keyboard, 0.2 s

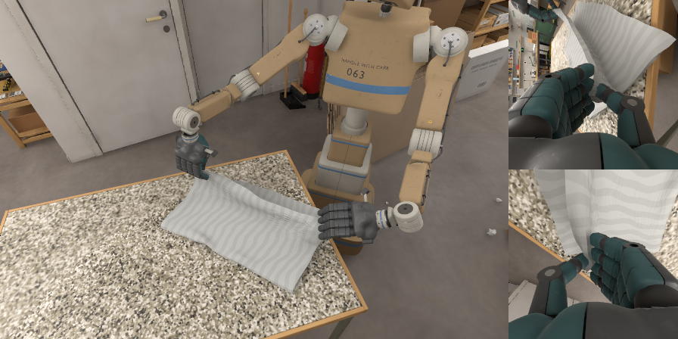R -260 908 831, -2 100 -2, -50 -2 -87, 0, tips 0 -21 180, 43 4 183, 14 4 183, -14 4 183, -43 4 183. L 230 918 567, -83 51 22, 55 80 22, 0, tips 0 15 181, 43 -8 184, 14 -8 184, -14 -8 184, -43 -8 184. Camera 1049, -2 74 68, 100 3 0

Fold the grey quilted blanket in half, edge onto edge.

L> r1 w1
